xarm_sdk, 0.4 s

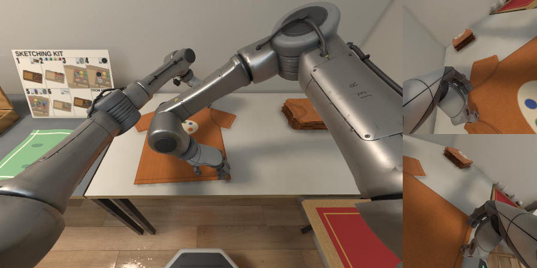R 408 -25 35, -1 -1 -100, 6 -100 1, 50, tips 13 18 134, 25 84 136, 6 84 135, -11 85 131. L 783 0 36, 0 0 -100, -6 100 0, 49, tips 13 -18 134, 24 -83 136, 6 -83 135, -11 -84 131. Base. Head 0 46. Camera 137 0 500, 69 0 -72, 0 -100 0
right.set_servo_cartesian([407.7, -25.0, 34.7, 179.7, 0.4, 3.6])
right.set_gripper_position(406)
right.move_thumb(13.2, 18.0, 133.9)
right.move_index(24.6, 83.6, 135.6)
right.move_middle(6.4, 83.9, 135.3)
right.move_ring(-11.2, 84.6, 131.4)
left.set_servo_cartesian([783.0, -0.5, 36.3, -179.7, -0.2, -176.3])
left.set_gripper_position(400)
left.move_thumb(13.3, -18.3, 133.9)
left.move_index(24.5, -83.3, 135.5)
left.move_middle(6.4, -83.3, 135.0)
left.move_ring(-11.2, -84.4, 131.3)
base.move(0.0, 0.0, 0.0)
head.move(0.1, 46.1)

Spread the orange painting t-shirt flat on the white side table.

right.set_servo_cartesian([408.2, -25.5, 21.2, 179.0, 0.4, 3.6])
right.set_gripper_position(407)
right.move_thumb(13.1, 17.9, 133.8)
right.move_index(24.7, 83.1, 135.6)
right.move_middle(6.4, 84.0, 135.4)
left.set_servo_cartesian([784.7, -1.6, 22.8, -179.2, -0.3, -176.3])
left.set_gripper_position(399)
left.move_thumb(13.2, -18.4, 133.7)
left.move_index(24.4, -83.5, 135.6)
left.move_middle(6.4, -83.4, 135.1)
left.move_ring(-11.3, -83.9, 131.3)
base.move(0.0, 0.1, 0.0)
